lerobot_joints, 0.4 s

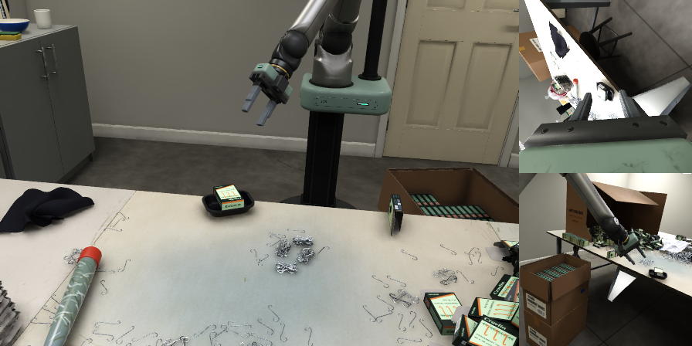R joints -16 35 -39 114 -31 -11 -19, 629 -204 903, 64 -37 -68, -41 58 -70, 50. Torso joints 460. Base. Camera 1711 -53 1269, -89 -11 -44, -13 99 3
{"j1.pos": -15.7, "j2.pos": 35.4, "j3.pos": -38.7, "j4.pos": 114.3, "j5.pos": -30.6, "j6.pos": -11.1, "j7.pos": -18.9, "grip.pos": 46, "t1.pos": 460.2, "forward.pos": 0.0, "left.pos": 0.0, "turn_left.pos": 0.0}

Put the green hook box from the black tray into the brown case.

{"j1.pos": -21.9, "j2.pos": 53.7, "j3.pos": -44.9, "j4.pos": 98.7, "j5.pos": -15.6, "j6.pos": -15.2, "j7.pos": -15.8, "grip.pos": 42, "t1.pos": 460.2, "forward.pos": 0.0, "left.pos": 0.3, "turn_left.pos": 0.0}
